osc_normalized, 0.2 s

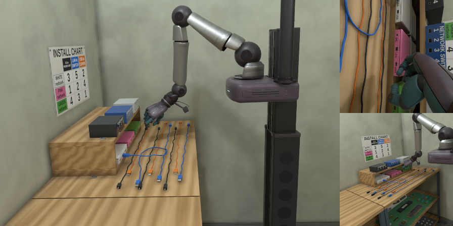R 528 -97 80, 44 -37 -82, 64 77 -1, 12, tips 18 28 106, 18 66 108, 7 43 74, -10 40 66, -21 39 59. Base. Camera 341 1432 496, 5 -97 -22, -100 -4 -5

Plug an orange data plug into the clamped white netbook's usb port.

[-0.001, -0.299, -0.003, -0.009, -0.005, -0.182, 0.76, 0.000, 0.000, 0.000, 0.000, 0.000, 0.000, 0.000, 0.000, 0.000, 0.000, 0.000, 0.000, 0.000, 0.000, 0.000, 0.000, 0.000, 0.000]
